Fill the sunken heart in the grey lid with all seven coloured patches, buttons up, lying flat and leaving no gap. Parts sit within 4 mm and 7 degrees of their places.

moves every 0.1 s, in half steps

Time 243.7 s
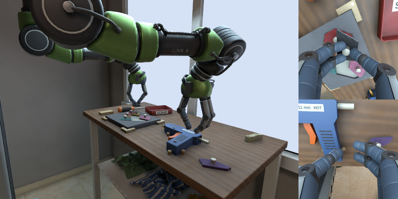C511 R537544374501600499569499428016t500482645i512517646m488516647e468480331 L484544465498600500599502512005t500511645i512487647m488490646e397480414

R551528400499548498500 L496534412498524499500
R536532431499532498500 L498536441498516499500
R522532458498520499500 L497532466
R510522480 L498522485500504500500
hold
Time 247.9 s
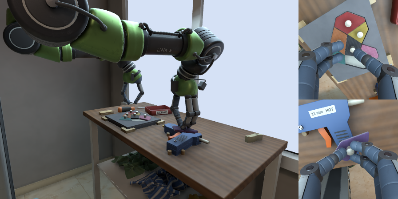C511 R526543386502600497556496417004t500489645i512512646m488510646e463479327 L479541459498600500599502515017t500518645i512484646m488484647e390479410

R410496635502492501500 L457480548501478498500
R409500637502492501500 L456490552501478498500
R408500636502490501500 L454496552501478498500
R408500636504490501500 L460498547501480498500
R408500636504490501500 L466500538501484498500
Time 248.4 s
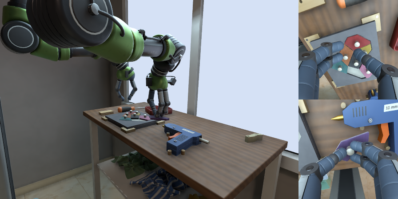C511 R507543415502600497561496421004t500489645i512512646m488510646e471480328 L470539469500600500595500530017t500518645i512484646m488484647e390478405

R411506633504490501500 L475498528502488499500
R414514627502492501500 L482498518502492501500
R425526612502492501500 L489498509
R439534591 L495500503500498500500
R460536561502496501500
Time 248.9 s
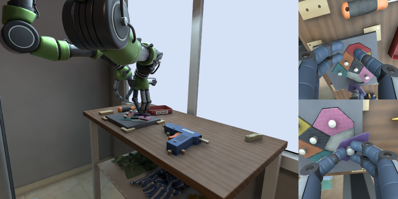C511 R490548439502600497565497424004t500489645i512512646m488510646e477479343 L467539473500600500594500535017t500518645i512484646m488484647e390478404

R476534535
R489522516 L499498498
hold
hold
hold
R499502498500500500500
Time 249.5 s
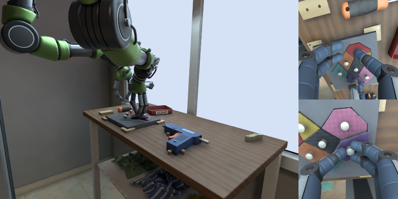C511 R488551442502600498566497425004t500489645i512512646m488510646e478479348 L467539473500600500594500535017t500518645i512484646m488484647e390478404

R496504499498500499500
R496504499
R498504499
R499508498
R499510498
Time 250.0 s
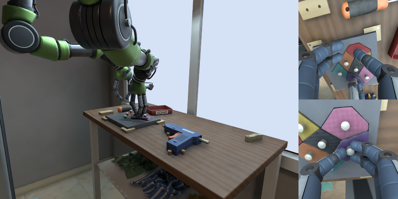C511 R488553442502600497566496425004t500489645i512512646m488510646e478479348 L467539473500600500594500535017t500518645i512484646m488484647e390478404

R499512498
R499510498
R499508498
R499506498i500497499m500498500
hold
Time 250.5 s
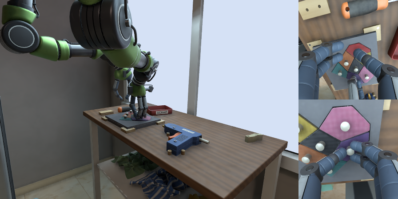C511 R488555442502600497566496425004t500489645i512512646m488510647e478479349 L467539473500600500594500535017t500518645i512484646m488484647e390478404

hold
R500500500
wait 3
Rt500501500i500498500m500499500
Rt500501500i500499500m500499500
Rt500498500i500502500m500502500
Rt500497500i500503500m500503500
Rt500496500i500504500m500504500
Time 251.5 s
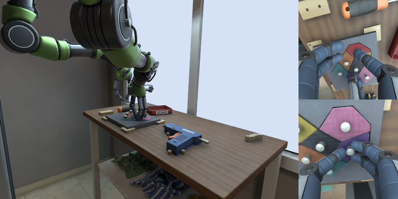C511 R488555442502600497566496425007t500488645i512513646m488511647e478479349 L467539473500600500594500535017t500518645i512484646m488484647e390478404

Rt500496500i500504500m500504500
Rt500496500i500501500
Rt500496500
R499490498
R501472496500502500500
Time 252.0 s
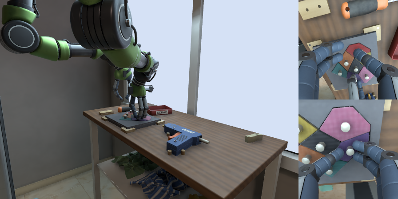C511 R488555442502600497566496425015t500483645i512516646m488515647e478479349 L467539473500600500594500535017t500518645i512484646m488484647e390478404

R510446494500504500500t500493501i500506500m500508500
R522420489500506500500
R547404482500512500500i500506500
R577398472500522500500
R606414462500530500500
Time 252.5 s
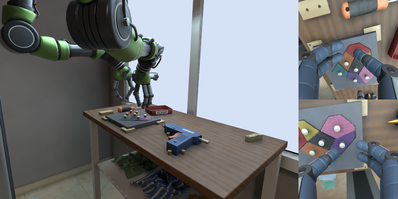C511 R495539440502600497561497420028t500476646i512522647m488522647e478479345 L467539473500600500594500535017t500518645i512484646m488484647e390478404

R627444455498536499500
R630474453498536499500
R618490458498532499500
R593496466499526498500
R568498473499520498500
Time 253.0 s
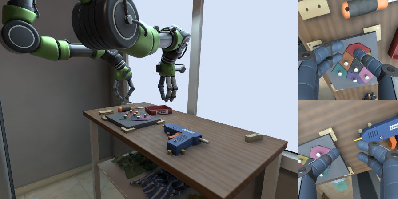C511 R520532432501600496540497408029t500476646i512523647m488523647e481479344 L467539473500600500594500535017t500518645i512484646m488484647e390478404

R542500483
R521500491501506498500
hold
R501498498
R499498498500500500500
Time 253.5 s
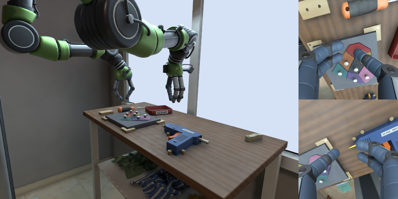C511 R526532430501600496535496406029t500476646i512523647m488523647e482479344 L467539473500600500594500535017t500518645i512484646m488484647e390478404

hold
hold
hold
hold
hold
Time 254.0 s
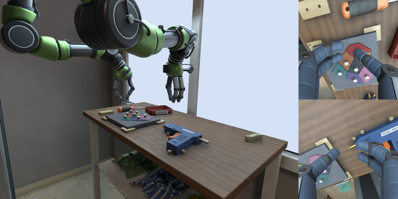C511 R526532430501600496535496406029t500476646i512523647m488523647e482479344 L467539473500600500594500535017t500518645i512484646m488484647e390478404

hold
hold
hold
hold
hold
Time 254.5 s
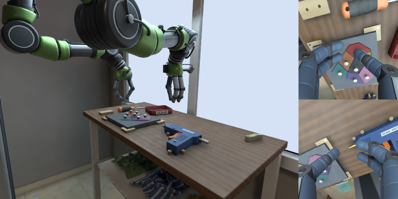C511 R526532430501600496535496406029t500476646i512523647m488523647e482479344 L467539473500600500594500535017t500518645i512484646m488484647e390478404

done
